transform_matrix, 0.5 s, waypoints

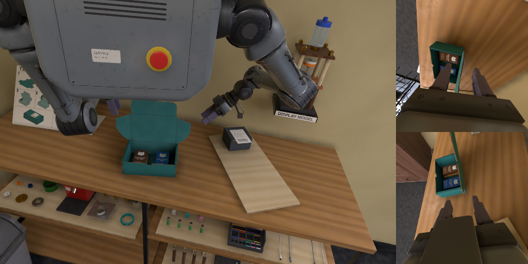R 407 -266 224, 0 71 -70, 99 -9 -10, 50. L 445 126 233, -11 -25 -96, 99 -9 -9, 50. Base. Camera -571 -55 836, 81 -15 -57, -12 -99 10
right matrix: 0.135 0.991 -0.001 0.407 0.695 -0.094 0.713 -0.266 0.706 -0.097 -0.701 0.224; gripper: 0.050
left matrix: 0.068 0.992 -0.111 0.445 0.964 -0.094 -0.250 0.126 -0.258 -0.090 -0.962 0.233; gripper: 0.050
base: 0.000 0.000 0.000

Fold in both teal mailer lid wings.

right matrix: 0.134 0.991 0.025 0.406 0.695 -0.112 0.710 -0.246 0.707 -0.078 -0.703 0.204; gripper: 0.025
left matrix: 0.061 0.993 -0.100 0.443 0.965 -0.084 -0.248 0.124 -0.255 -0.081 -0.964 0.224; gripper: 0.044
